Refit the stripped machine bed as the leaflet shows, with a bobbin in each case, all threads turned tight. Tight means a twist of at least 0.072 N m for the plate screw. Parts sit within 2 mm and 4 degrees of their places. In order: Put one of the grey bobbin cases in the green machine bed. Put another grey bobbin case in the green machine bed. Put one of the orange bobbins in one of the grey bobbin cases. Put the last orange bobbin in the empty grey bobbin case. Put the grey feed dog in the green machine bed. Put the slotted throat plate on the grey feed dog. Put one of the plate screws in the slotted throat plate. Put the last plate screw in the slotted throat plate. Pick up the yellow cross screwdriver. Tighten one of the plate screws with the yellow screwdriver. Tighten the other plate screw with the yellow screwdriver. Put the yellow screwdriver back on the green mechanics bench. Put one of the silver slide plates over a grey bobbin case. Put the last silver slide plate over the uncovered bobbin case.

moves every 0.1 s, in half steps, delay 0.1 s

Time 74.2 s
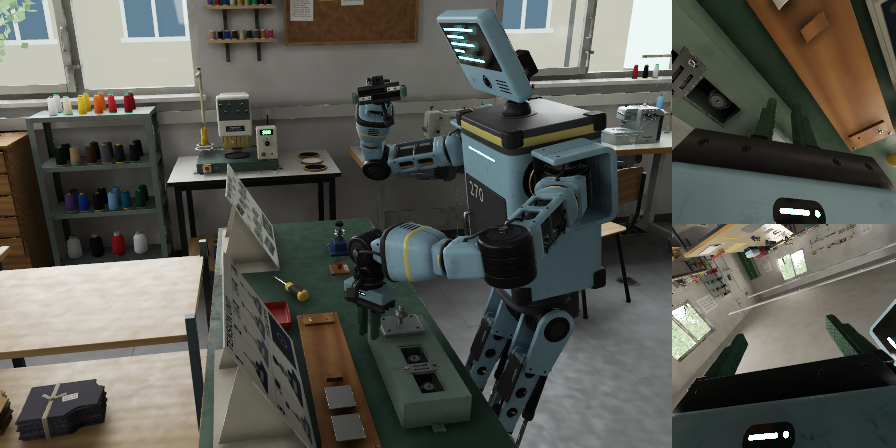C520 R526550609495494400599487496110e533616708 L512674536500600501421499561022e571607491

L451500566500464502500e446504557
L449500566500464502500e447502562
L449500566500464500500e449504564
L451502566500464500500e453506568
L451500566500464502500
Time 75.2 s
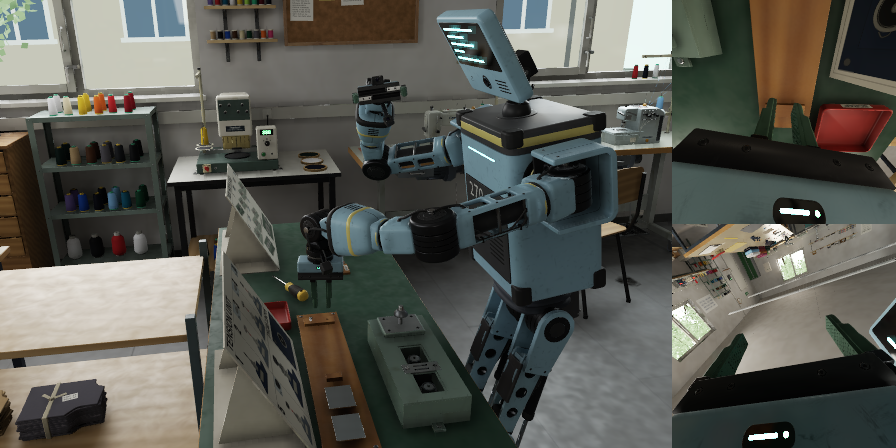C520 R526550609495494400599487496110e533616708 L485674573500600501400500496022e547611531

L470536542500480502500
L483546524
L493546505500498500500
L498530500
hold
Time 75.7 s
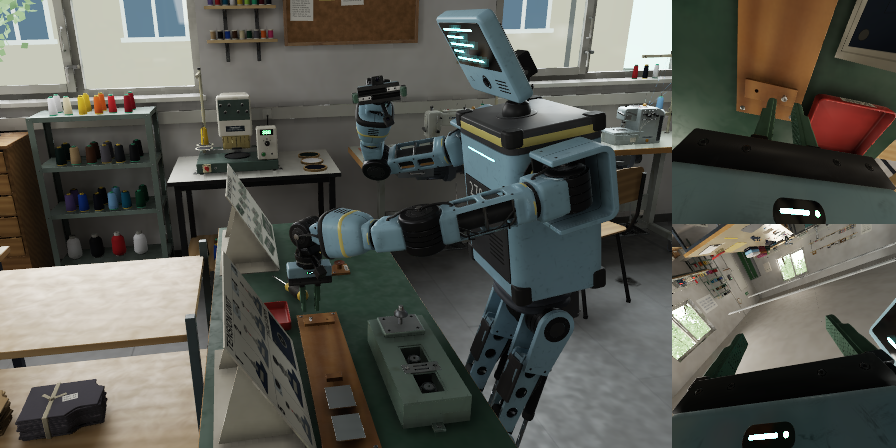C520 R526550609495494400599487496110e533616708 L479684580500600501401500483022e546616544

L500500500500500502500
hold
hold
L500512500
L500522500502500500500
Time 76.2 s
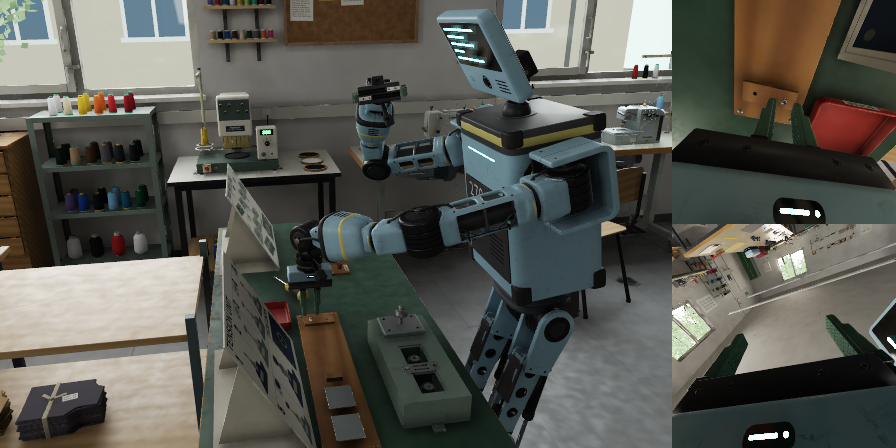C520 R526550609495494400599487496110e533616708 L479685580499600501401499483022e547616544

L500520502
L500512502
hold
hold
hold
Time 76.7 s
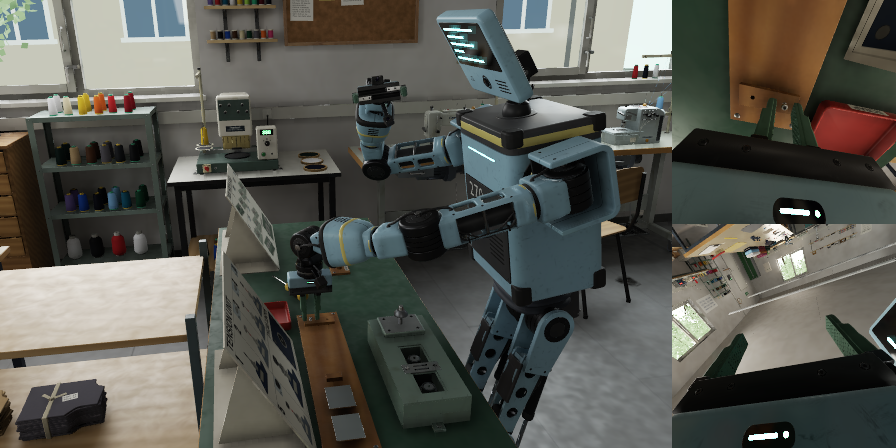C520 R526550609495494400599487496110e533616708 L479689580499600501401500483022e547618545

L500500498500500500478
hold
L500500500
hold
hold
hold
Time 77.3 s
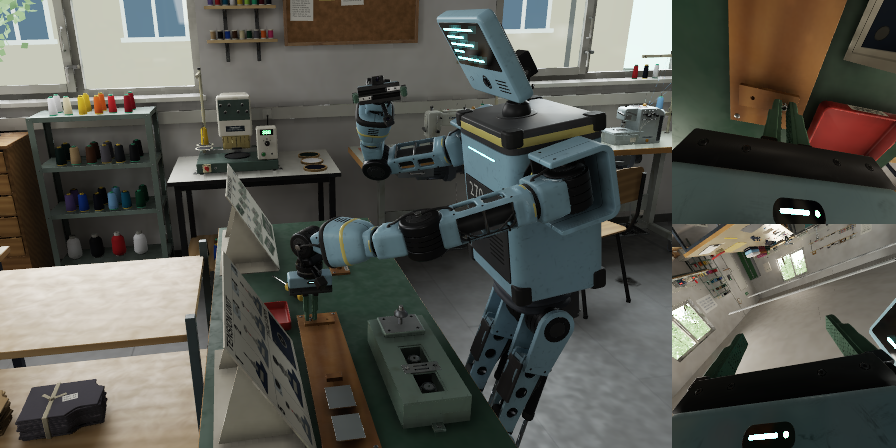C520 R526550609495494400599487496110e533616708 L479689580499600501401500483008e547618545

L500488500
L500472500e495480489
L503450496e495468477
L508438489500502498500e497466465
L520448470500512498500
L534470454500524498500
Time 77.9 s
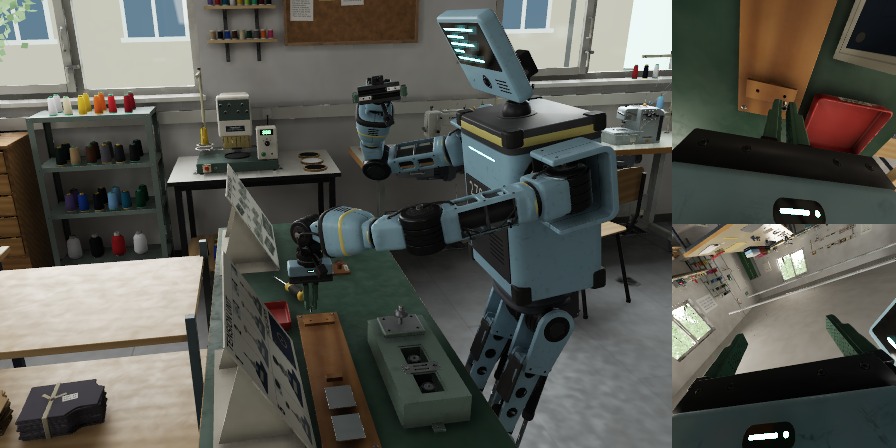C520 R526550609495494400599487496110e533616708 L480677578499600501401499485008e547611536

L545486437500532500500
L552494430500536500500
L554498428500536498500
L556498427500536498500
L554498427500536498500e545490417
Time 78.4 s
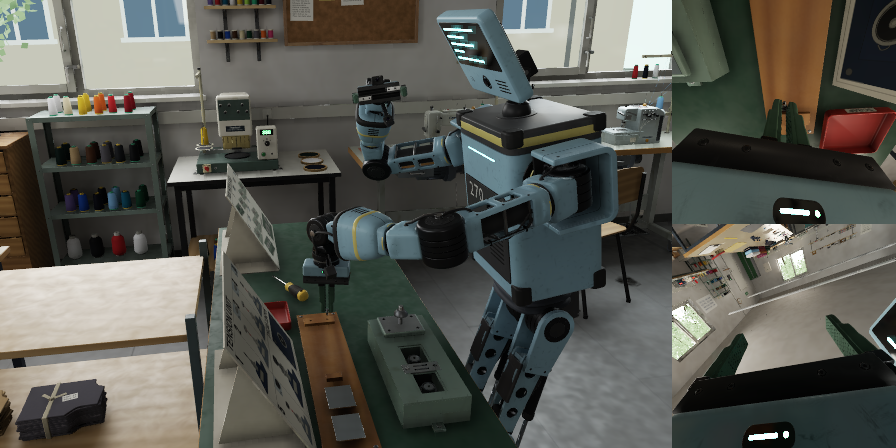C520 R526550609495494400599487496110e533616708 L494674561499600501401499516008e556610510

L554498427500536498500e549488424
L556498427500536498500e554490428
L558498429500536500500e560490431
L563500436500534498500
L566498440500534498500
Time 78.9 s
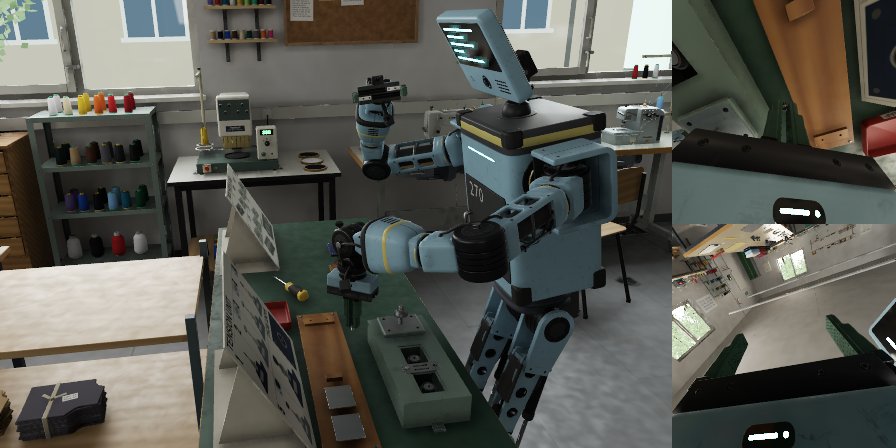C520 R526550609495494400599487496110e533616708 L509674541499600501413499549008e571607491

L568496442502536500500
L572498443502536500500
L574498443500536498500
L574498445500536498500
L572498447500536500500
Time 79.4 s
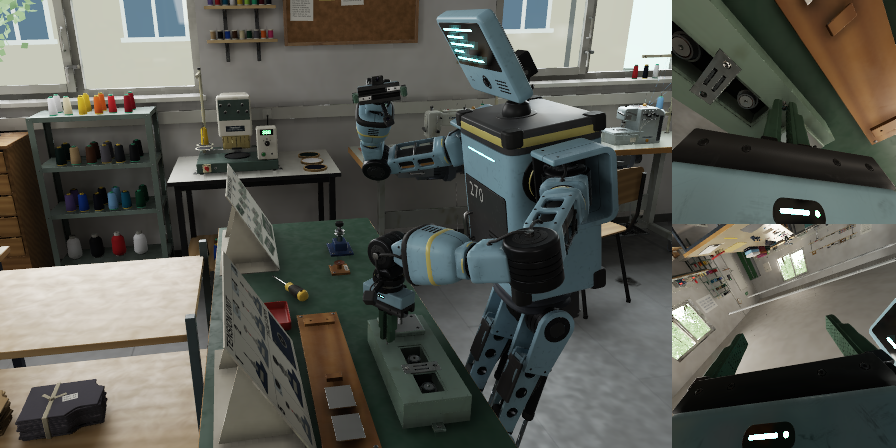C520 R526550609495494400599487496110e533616708 L529673525500600502435498576008e592604477

L572498447500536500500
L565498452500534500500
L556500459500532500500
L540508469500522498500
L527516479
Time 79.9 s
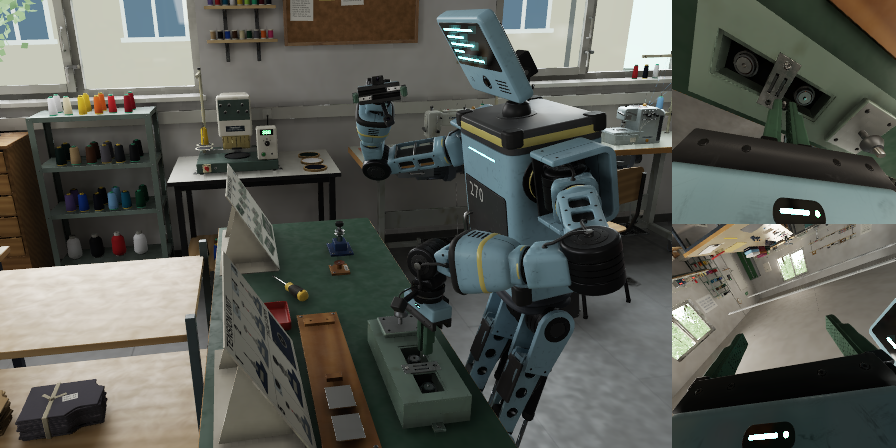C520 R526550609495494400599487496110e533616708 L547673512499600502462498592008e612602470

L513512490500502500500
hold
hold
hold
L500502500
L500506500498500500500
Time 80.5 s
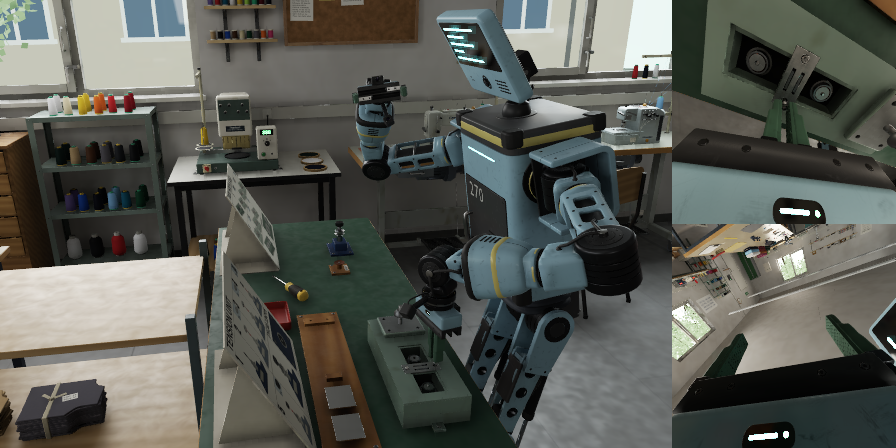C520 R526550609495494400599487496110e533616708 L549675510500600502464498593008e614602470

L500508500
L500508500
L500508500
L500508500
L500508500
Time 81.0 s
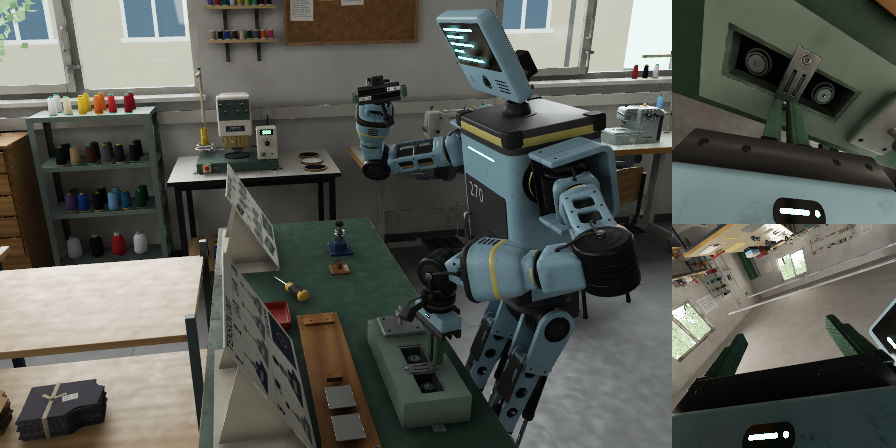C520 R526550609495494400599487496110e533616708 L549677510500600501464499593008e613602470

L500508500
L500508500
L500508500
L500506500
hold
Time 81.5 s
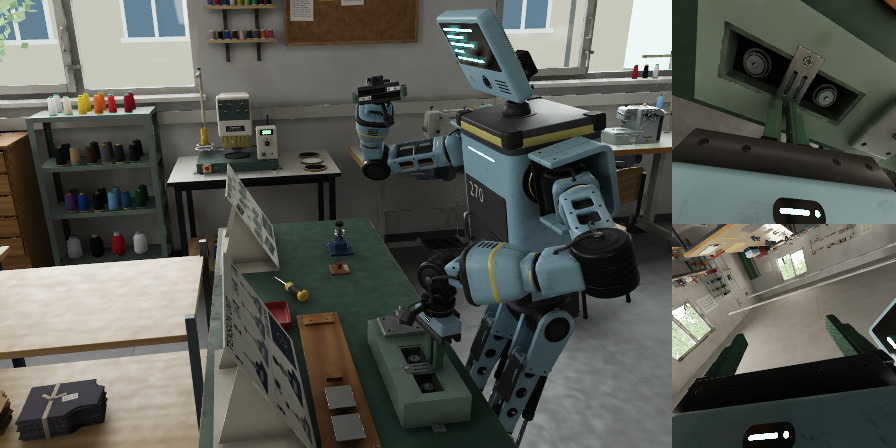C520 R526550609495494400599487496110e533616708 L549679510500600501464499593008e612603470

hold
L500502500500500500540
L500502500500500500540
L500502498500500498539
hold
